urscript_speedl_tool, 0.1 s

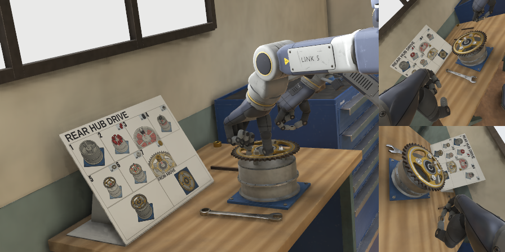R 245 412 1476, -6 96 28, -98 -1 -20, 5, tips 17 32 107, 18 60 108, 7 45 63, -10 43 56, -22 42 51. L 96 342 1062, 0 100 0, 54 0 -84, 15, tips 18 -26 106, 17 -68 108, 6 -43 74, -10 -40 66, -21 -39 60. Base. Camera 544, -3 24 97, 99 12 0

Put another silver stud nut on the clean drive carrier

speedl(in_tool([0.113, 0.138, -0.090, -0.48, 0.02, -1.61]), a=5) # right
rq_move(255) # right
set_thumb([0.000, 0.000, 0.000]) # right
set_index([0.000, 0.000, 0.000]) # right
set_middle([0.000, 0.000, 0.000]) # right
set_ring([0.000, 0.000, 0.000]) # right
set_little([0.000, 0.000, 0.000]) # right
speedl(in_tool([0.000, 0.000, 0.000, 0.00, 0.00, 0.00]), a=5) # left
rq_move(215) # left
set_thumb([0.000, 0.000, 0.000]) # left
set_index([0.000, 0.000, 0.000]) # left
set_middle([0.000, 0.000, 0.000]) # left
set_ring([0.000, 0.000, 0.000]) # left
set_little([0.000, 0.000, 0.000]) # left
set_base([0.000, 0.000, 0.00])
